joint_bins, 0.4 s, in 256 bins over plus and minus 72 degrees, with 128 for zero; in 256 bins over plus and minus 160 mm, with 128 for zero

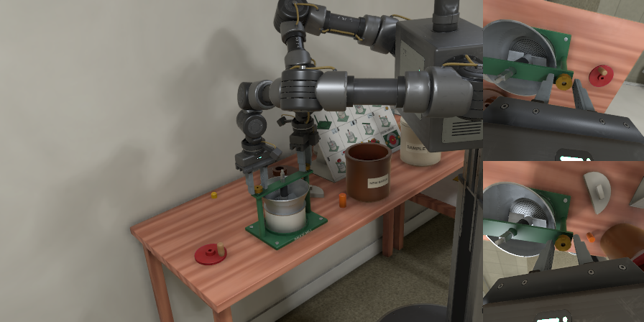R joints 111 7 -129 118 -48 3 -136, 426 -102 988, 0 1 -100, -49 -87 0, 37. L joints 96 -4 -112 66 -71 14 106, 580 19 986, 0 0 -100, 82 57 0, 37. Torso joints 824. Base. Camera 527 1336 1707, 6 -90 -43, -99 -2 -11

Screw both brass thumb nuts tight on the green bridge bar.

128 128 128 128 128 128 128 51 128 128 128 129 128 128 129 52 128 128 128 128
